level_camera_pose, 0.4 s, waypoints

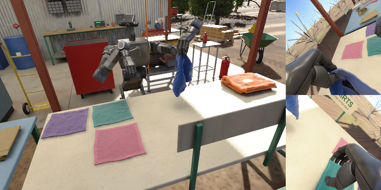R -103 473 1169, 1 100 -3, 36 -3 -93, 44, tips 15 17 124, 21 76 125, 4 76 125, -13 77 122, -27 79 109. L 225 315 1111, -21 95 -23, 63 31 71, 0, tips 13 -35 125, 21 -50 125, 4 -52 126, -13 -47 122, -28 -49 109. Base. Camera 1516, -3 48 88, 100 6 0
R474618542501600497536497407044t500500500i500500500m500500500r500500500l500500500 L556579528479595477563531571000t500500500i500500500m500500500r500500500l500500500 B500500500

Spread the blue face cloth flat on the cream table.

Rm500501500r500501499 Lt508455474i497525487m501515492r500499500 B500499500
